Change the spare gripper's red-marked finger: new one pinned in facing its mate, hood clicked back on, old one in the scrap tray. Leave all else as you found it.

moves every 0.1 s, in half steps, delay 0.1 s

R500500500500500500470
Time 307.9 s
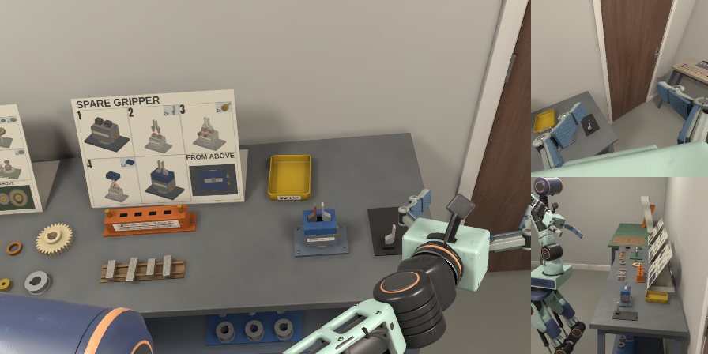C549 R562669374552536577585476454138e452642272

R495506506494496495500
R487516513483490486500
R479524519477484478500
R478526520474482475500
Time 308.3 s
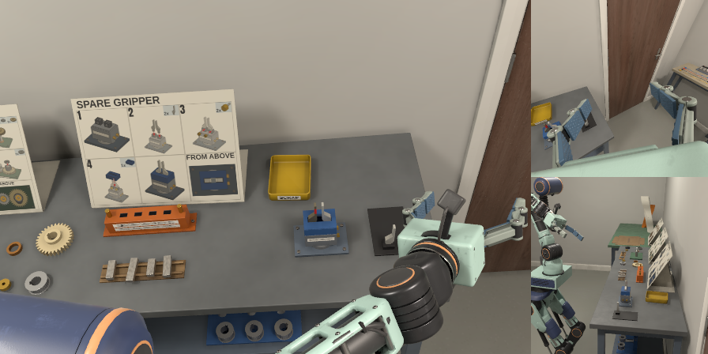C549 R560671376551539577586467460112e452642272

R479524519474482478500
R479524519474482478500
R479524519474482478500
R479524519475482479500e510498501
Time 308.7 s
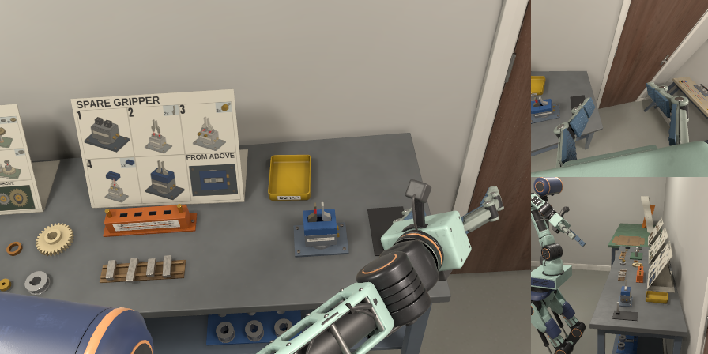C549 R555677380548546575582446481108e453642273

R479524519475480479500e515498497
R479524519475478479500e517498498
R479524519477478481500e514498502
R478524520477478481500e513496506
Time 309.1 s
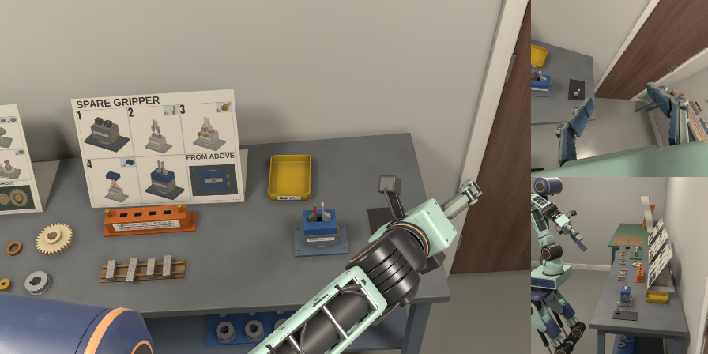C549 R551682384544552573573432504108e455641273

R479524519477478481500e512494507
R479524519477478481500e516496506
R479524519477476481500e519496505
R479522519477476481500e518494510
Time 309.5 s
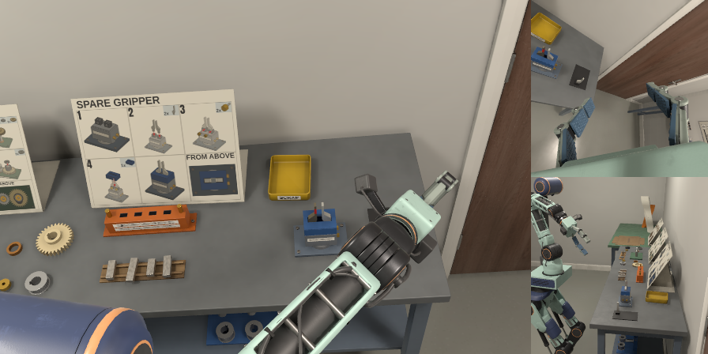C549 R546687389541558570560425528108e458640274

R479524519479476482500
R478524520479474482500
R479524519479474482500
R479522519479474482500
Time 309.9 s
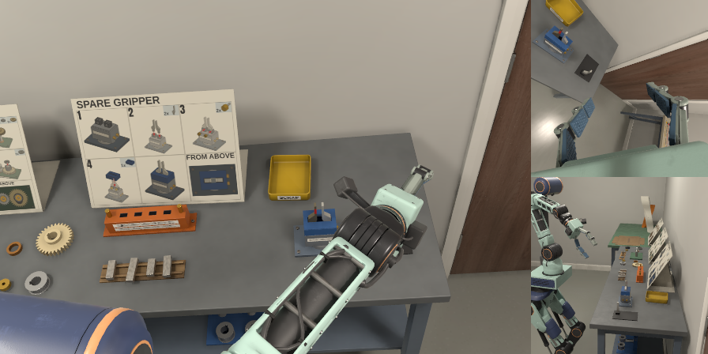C549 R542692393536565567541424551108e462639276

R478524520477474484500
R481524520479474485500
R481524520482472485500
R480524517482470485500
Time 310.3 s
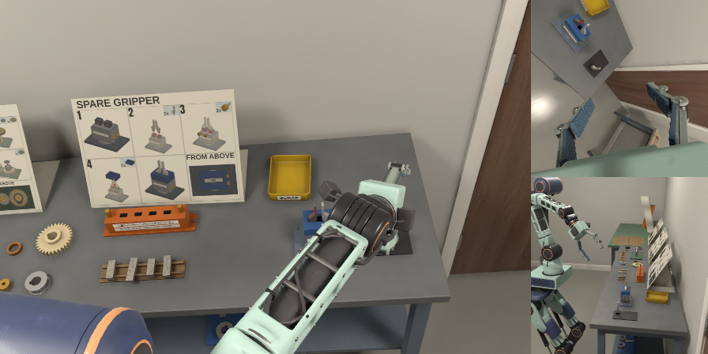C549 R537698397532571563520430569108e465637281

R477524518482470485500
R479524519482472485500
R479524519482470485500
R479522519482470487500
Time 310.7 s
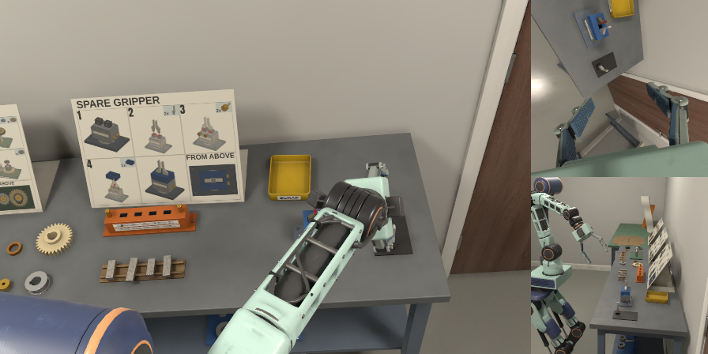C549 R532703401527576559495440580108e469636285

R479522519482470487500
R479524519483468486500
R479524519485468487500
R479524519485468487500
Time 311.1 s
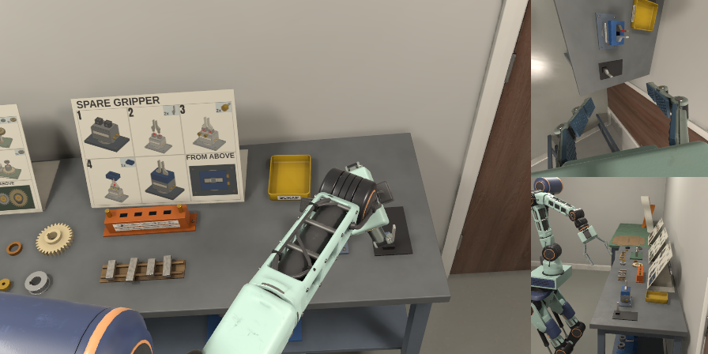C549 R528708405522581554470453583108e472634291

R479524519485468487500
R479524519486468488500
R479522519485466490500
R479522519485466490500
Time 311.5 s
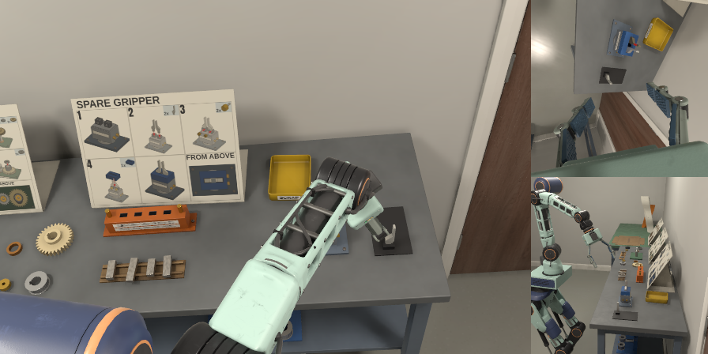C549 R523713410517585549446466577108e474633297

R478524520488466490500
R479524519488466490500
R480522517488466490500
R479524519489466491500
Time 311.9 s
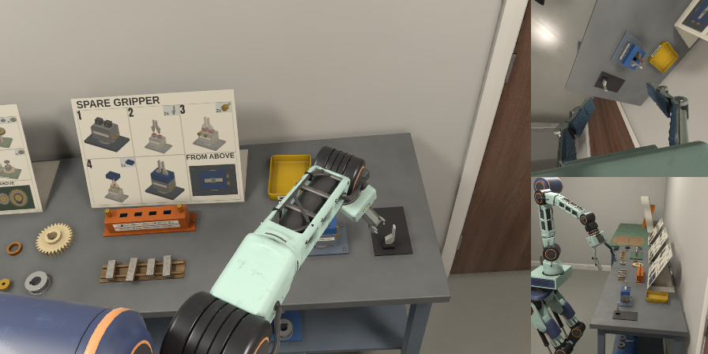C549 R519718414512589544426479563108e474632306

R479524519489466491500
R479524519489464491500
R481524520491464492500
R482524519491464492500
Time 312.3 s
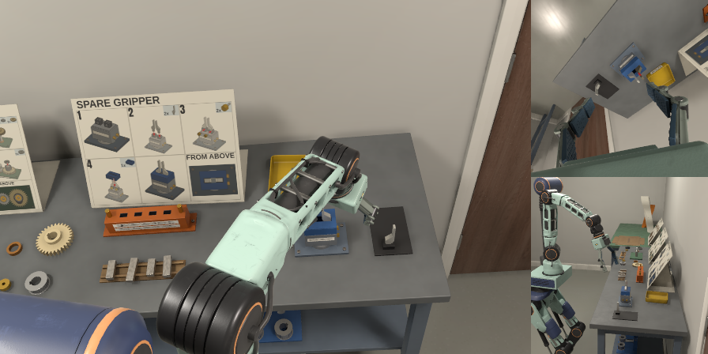C549 R514724418507592539410489542108e472632315

R485524518491464492500
R485526518492464494500
R486526520492464494500
R485528518492462494500
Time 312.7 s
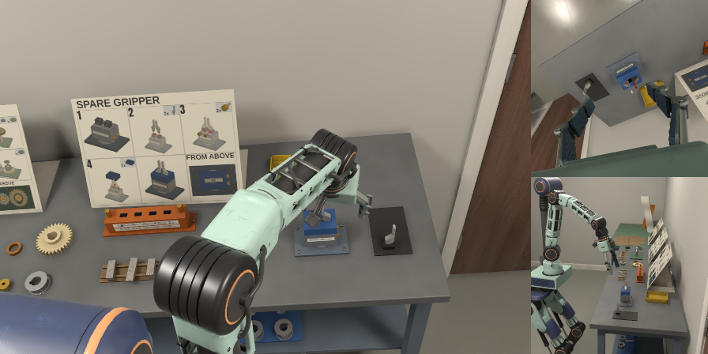C549 R511729422502594534402496517108e470633325

R486532523494470495500
R487540525497482497500
R485558537500490497500e484518560
R487576549
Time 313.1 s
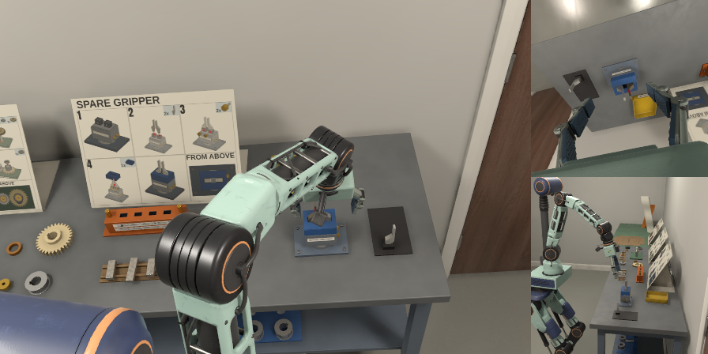C549 R507737428499595530400500498108e468635335

R492574548
R496558536
R499534520
hold
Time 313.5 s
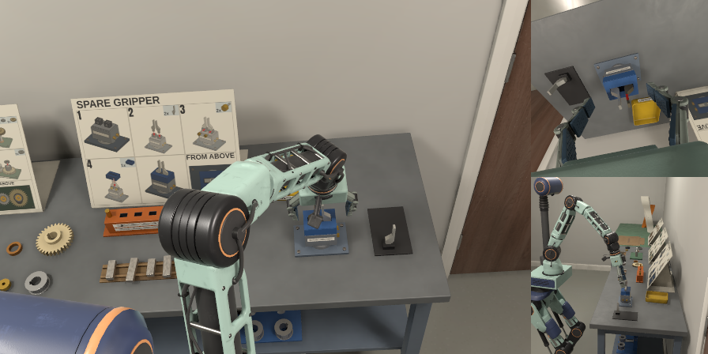C549 R506751437499595530400500497108e466641350

hold
hold
hold
R496522505500502500482
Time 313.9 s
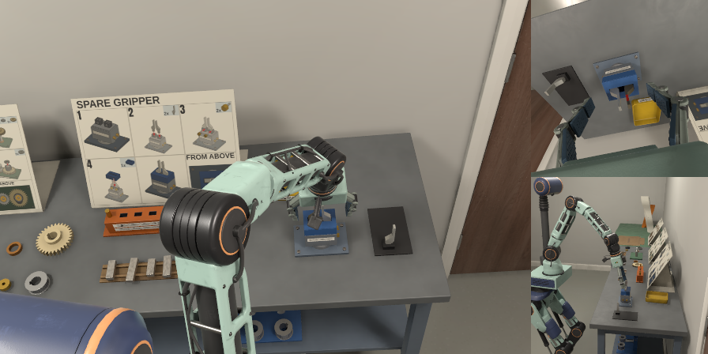C549 R506752437500595530400501497108e466642351

R495544509500504500500
R495550512
R495540509500502500500
R496524505502502501500
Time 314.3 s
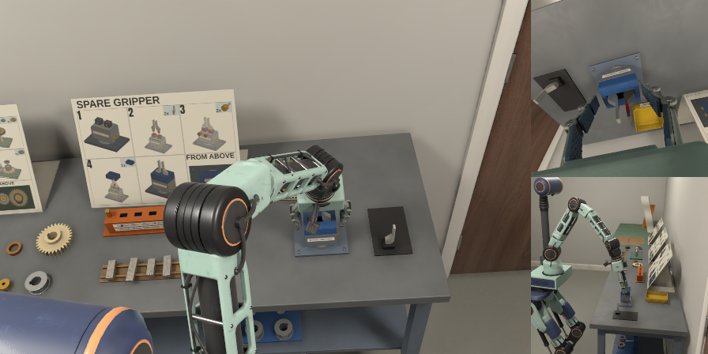C549 R505760439500595530400500499090e466644356

R499510502
hold
hold
R499500502500500500470
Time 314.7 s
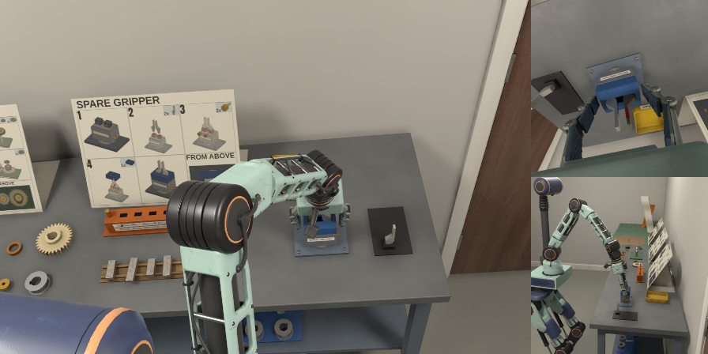C549 R505763439500595531400500500090e467645357

hold
hold
hold
hold
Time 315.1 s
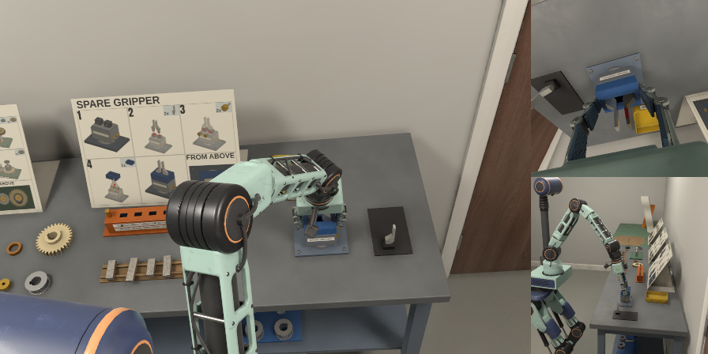C549 R505763439500595531400500500075e467645357

hold
hold
hold
R500484500
R500466500
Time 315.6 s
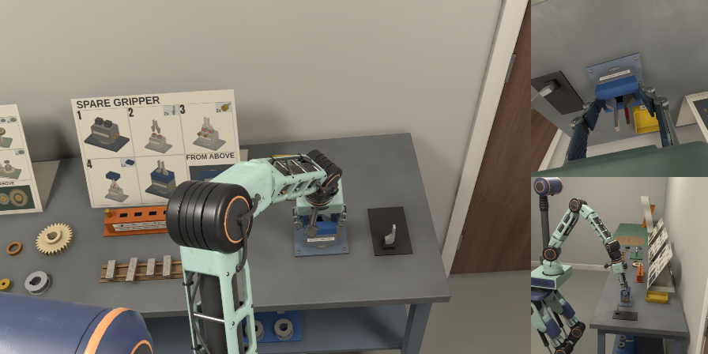C549 R504762440500595531400500500075e467645357

R500436500
R499414502
R486404498
R469412497e483480455
